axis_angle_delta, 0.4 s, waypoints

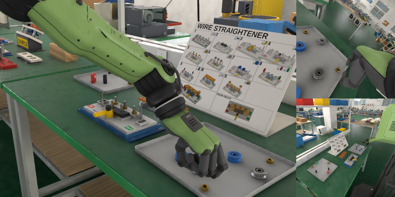R 226 -569 43, 1 -3 -100, 6 -100 3, 11, tips 17 28 106, 18 66 108, 6 43 74, -10 40 66. Base. Camera -263 -874 423, 69 63 -35, 68 -74 1

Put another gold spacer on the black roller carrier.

position: 1.2 -0.5 -4.2; rotation: 0.09 0.01 -1.00 17.2; gripper: 1.4; thumb: 0.0 -0.2 0.0; index: -0.1 0.2 -0.1; middle: 0.0 0.1 -0.1; ring: 0.0 0.0 0.0
base: 0.0 0.0 0.0
